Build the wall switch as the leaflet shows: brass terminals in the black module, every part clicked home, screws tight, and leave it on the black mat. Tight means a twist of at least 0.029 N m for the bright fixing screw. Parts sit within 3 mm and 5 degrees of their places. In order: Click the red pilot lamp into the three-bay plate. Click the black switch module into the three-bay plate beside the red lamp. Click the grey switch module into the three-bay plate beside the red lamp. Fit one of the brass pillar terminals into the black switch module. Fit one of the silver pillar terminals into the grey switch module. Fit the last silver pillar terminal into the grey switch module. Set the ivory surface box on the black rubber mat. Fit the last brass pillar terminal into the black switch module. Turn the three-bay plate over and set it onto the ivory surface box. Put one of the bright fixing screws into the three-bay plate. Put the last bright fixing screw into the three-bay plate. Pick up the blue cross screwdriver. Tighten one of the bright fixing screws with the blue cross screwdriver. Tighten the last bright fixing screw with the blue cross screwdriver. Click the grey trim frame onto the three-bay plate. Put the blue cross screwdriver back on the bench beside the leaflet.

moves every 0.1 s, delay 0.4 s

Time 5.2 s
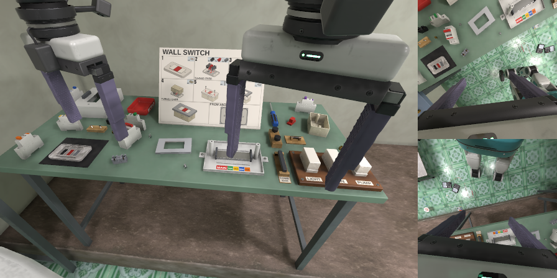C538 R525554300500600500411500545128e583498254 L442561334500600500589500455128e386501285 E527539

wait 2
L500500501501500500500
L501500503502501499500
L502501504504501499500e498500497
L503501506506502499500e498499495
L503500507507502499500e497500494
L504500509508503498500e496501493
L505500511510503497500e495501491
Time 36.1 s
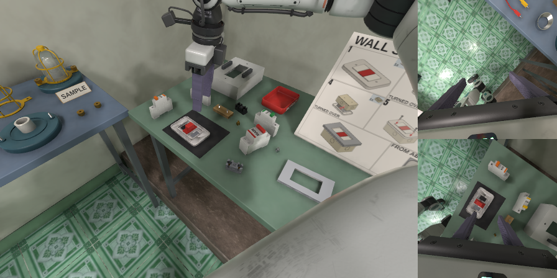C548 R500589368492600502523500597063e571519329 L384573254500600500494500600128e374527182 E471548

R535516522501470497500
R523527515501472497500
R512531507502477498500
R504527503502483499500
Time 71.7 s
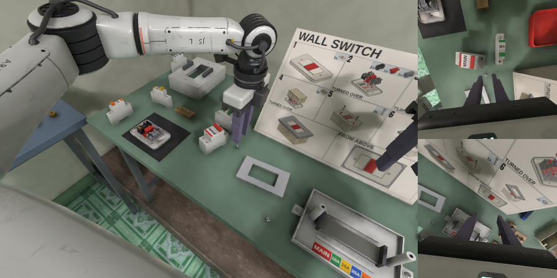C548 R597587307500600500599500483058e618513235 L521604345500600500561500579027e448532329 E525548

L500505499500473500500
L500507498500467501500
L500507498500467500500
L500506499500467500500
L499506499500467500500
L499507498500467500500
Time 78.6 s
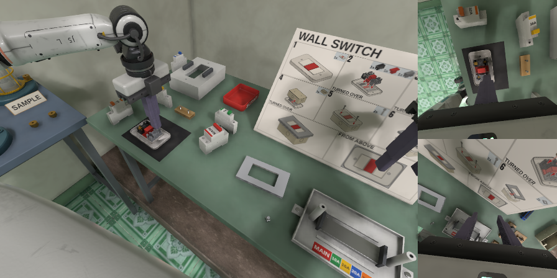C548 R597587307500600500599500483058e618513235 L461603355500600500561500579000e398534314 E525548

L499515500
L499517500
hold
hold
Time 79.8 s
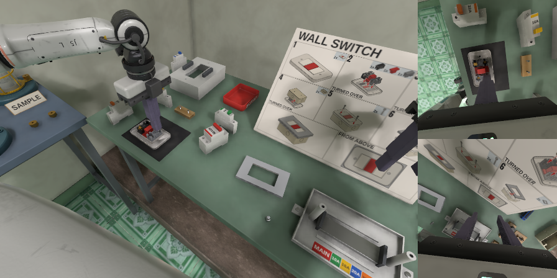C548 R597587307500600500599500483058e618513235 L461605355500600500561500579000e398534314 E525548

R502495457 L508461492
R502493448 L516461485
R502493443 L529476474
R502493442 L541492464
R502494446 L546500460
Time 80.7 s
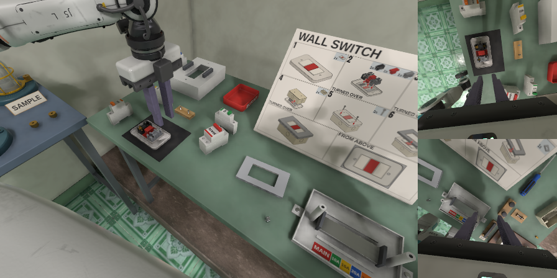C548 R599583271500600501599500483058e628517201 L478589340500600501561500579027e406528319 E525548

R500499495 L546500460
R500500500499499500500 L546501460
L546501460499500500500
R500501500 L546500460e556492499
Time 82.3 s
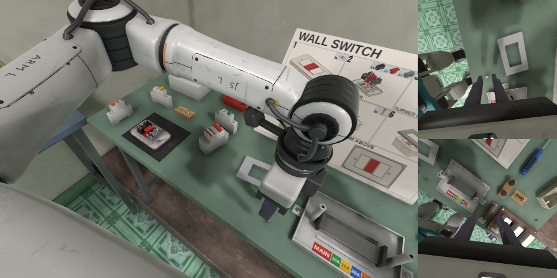C548 R599581258500600500599500484058e628522190 L532604293500600500561500579027e465528326 E525548

L501504499500486500500
L502507497501472500500
L502508497501467500500
L501508497500467500500
L501509497500467500500
L502511497500469500500
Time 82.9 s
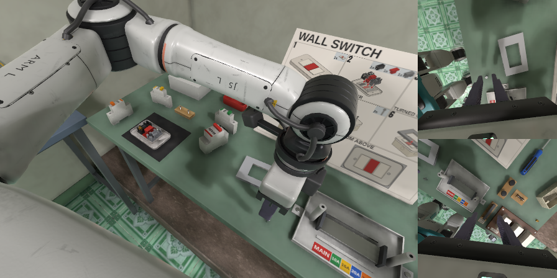C548 R599581258500600500599500484058e628522190 L532605293500600500549500587027e465528325 E525548

L502514498500477500500e504503499
L500515499500487500473
L500510500500494500500
hold
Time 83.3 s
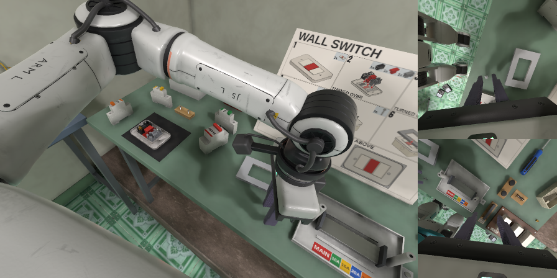C548 R599581258500600500599500484058e628522190 L533609291500600500496500600027e467530325 E525548

hold
hold
hold
hold
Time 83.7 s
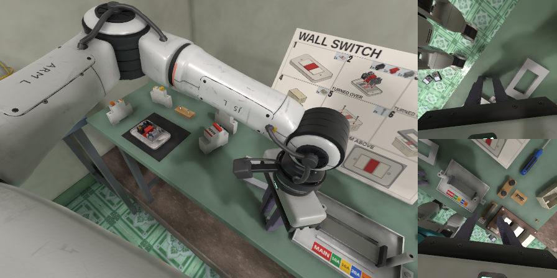C548 R599581258500600500599500484058e628522190 L533614291499600500484500599009e468531325 E525548

hold
L500484500
L500467500500501500500
L498453501500506500500
L494448504500511500500
L479459516500513500500
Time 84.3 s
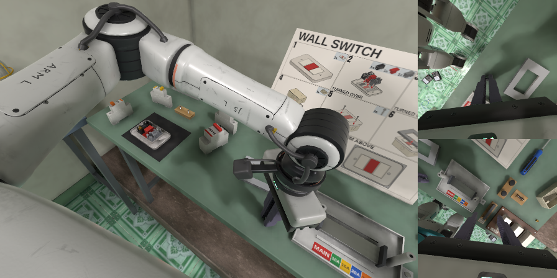C548 R599581258500600500599500484058e628522190 L533611291500600500484500599008e467530325 E525548

L462477529500514501500
L452491537499513501500
L450497538499512501500
L451500538500512501500
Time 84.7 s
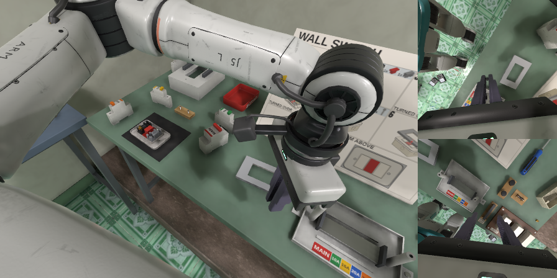C548 R599581258500600500599500484058e628522190 L526590296500600501500499600008e460521326 E525548

L450500539501512501500e442506494
L450501539501512501500e443504489
L450500539500513500500
L450500539500513501500
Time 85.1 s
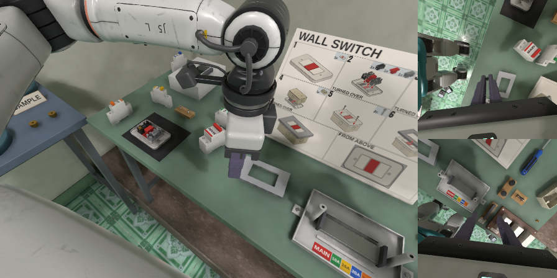C548 R599581258500600500599500484058e628522190 L505588312500600500519500598008e434523327 E525548

L450500539501512501500
L451500538501512501500
L451501538500512501500
L454506536500513501500
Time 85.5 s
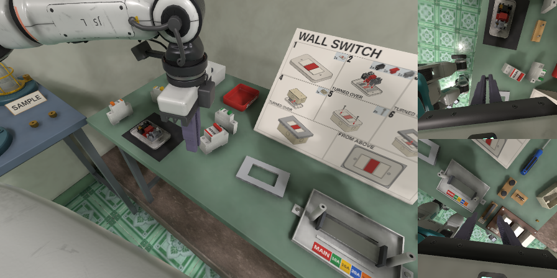C548 R599581258500600500599500484058e628522190 L485588327500600500535500594008e410526321 E525548

L460512532501513500500
L475521520501511500500
L489526509501508501500e495504496
R500500500 L497518503
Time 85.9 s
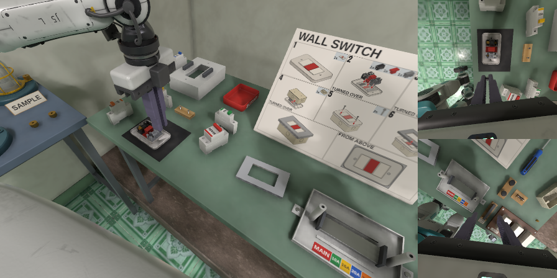C548 R599581258500600500599500484058e628522190 L464589344500600499551500586008e396530313 E525548

hold
hold
hold
L501500500
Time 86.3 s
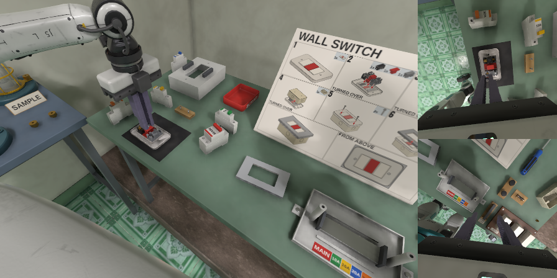C548 R599581258500600500599500484058e628522190 L457598349499600501561500579008e393533310 E525548

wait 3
L500508500
L500515500
L500515500
L500511500
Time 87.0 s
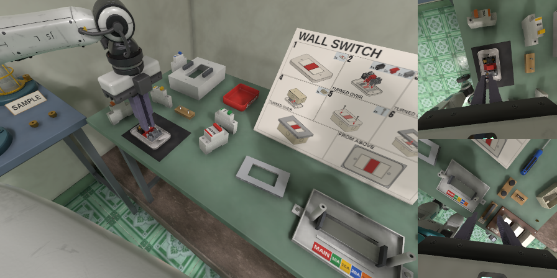C548 R599581258500600500599500484058e628522190 L457598349499600501561500579008e393533310 E525548

L500509500
L500508500
L500505500
hold
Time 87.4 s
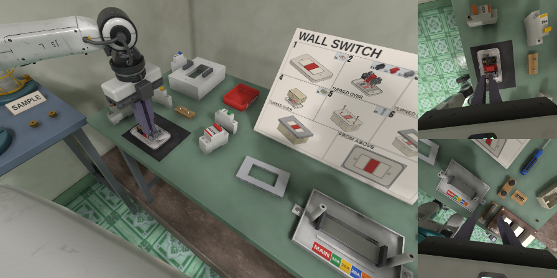C548 R599581258500600500599500484058e628522190 L457604349499600500561500579008e393534310 E525548

hold
L500500500500500499510
hold
hold
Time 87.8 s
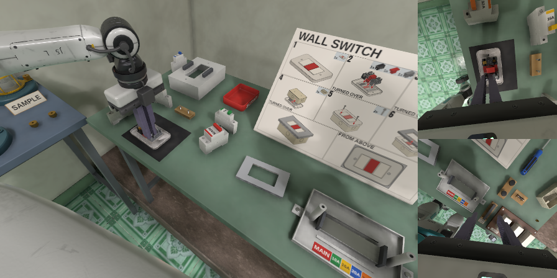C548 R599581258500600500599500484058e628522190 L457606349499600501561500579008e393535310 E525548

hold
hold
hold
L500494500
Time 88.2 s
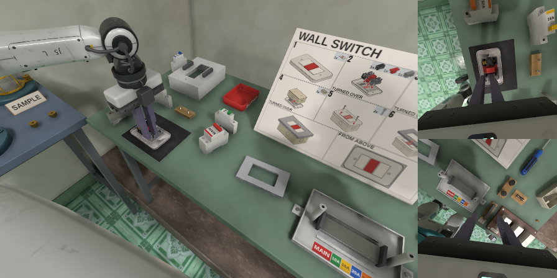C548 R599581258500600500599500484058e628522190 L457606349500600501561499579018e392535310 E525548

L500489500500500500481
L500491500
hold
L499500501
hold
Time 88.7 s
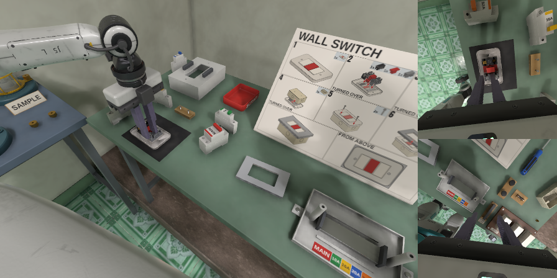C548 R599581258500600500599500484058e628522190 L457604349500600501561499579018e392534310 E525548

hold
L500501500
L500504500
L500508500
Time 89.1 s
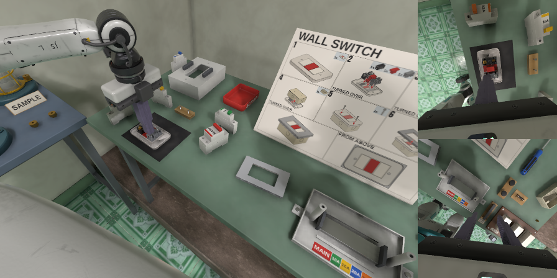C548 R599581258500600500599500484058e628522190 L457603350500600501561499579000e392534310 E525548

L500510500
L500512500
L500515499
L500517500
L499518500
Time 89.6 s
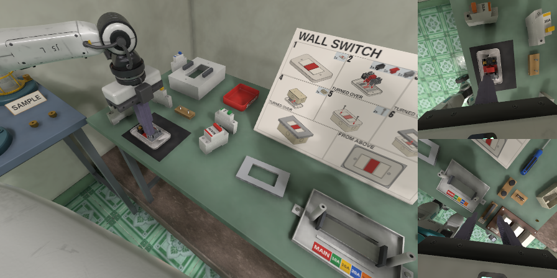C548 R599581258500600500599500484058e628522190 L457605350500600501561499579000e392535310 E525548

L499517500
L499511499
L499505499
L500504500
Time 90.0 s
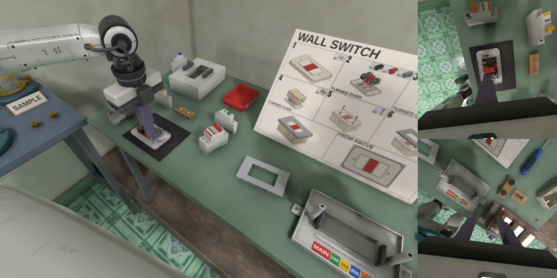C548 R599581259500600501599500484058e628522191 L457605351500600502561498579000e392535311 E525548

L500504500
hold
hold
E498500
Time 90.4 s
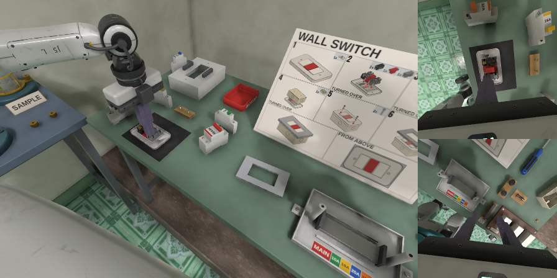C548 R599581258500600500599500484058e628522190 L457605350500600501561499579000e392535310 E525548

E483500
E455500
E421500
E391500
E372500
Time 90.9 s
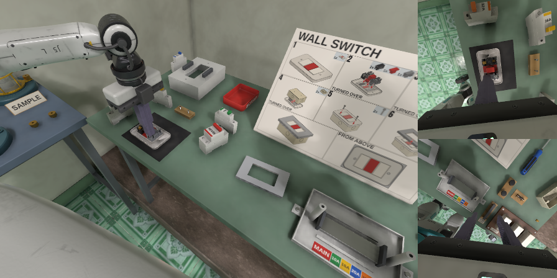C548 R599581259500600500599500485058e628522191 L456605350500600501561499579000e392535310 E525548

L500504500499500500500 E367500
E377500
E400500
E435500
